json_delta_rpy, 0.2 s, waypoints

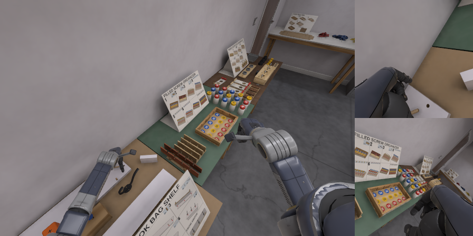R 434 -341 1219, 25 -8 -97, 91 -33 26, 9, tips 15 30 125, 15 64 125, 6 44 74, -10 40 66, -21 40 59. L 589 208 935, 0 0 -100, -98 -18 0, 71, tips 15 12 123, 15 -104 124, 6 -44 74, -10 -40 67, -21 -39 60. Base. Camera 113 -17 1707, 69 -14 -71, -20 -98 0

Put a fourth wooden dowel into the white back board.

{"right": {"position": {"x": 0.1, "y": -0.2, "z": -0.1}, "thumb": {"thumb_x": 0.1, "thumb_y": 0.4, "thumb_z": 0.1}, "index": {"index_x": -0.5, "index_y": -0.6, "index_z": 0.0}, "middle": {"middle_x": -0.1, "middle_y": 0.0, "middle_z": 0.1}, "ring": {"ring_x": 0.0, "ring_y": 0.0, "ring_z": -0.1}, "little": {"little_x": 0.2, "little_y": 0.0, "little_z": 0.1}}, "left": {"position": {"x": -6.0, "y": 23.0, "z": -1.6}, "rotation": {"roll": -4.1, "pitch": -0.2, "yaw": -3.0}, "grip": 0.56, "thumb": {"thumb_x": 0.0, "thumb_y": -16.0, "thumb_z": 1.0}, "index": {"index_x": 0.0, "index_y": 12.0, "index_z": 1.0}, "middle": {"middle_x": 0.0, "middle_y": -0.2, "middle_z": -0.5}, "ring": {"ring_x": 0.0, "ring_y": 0.0, "ring_z": 0.1}, "little": {"little_x": 0.6, "little_y": -0.1, "little_z": -0.5}}}
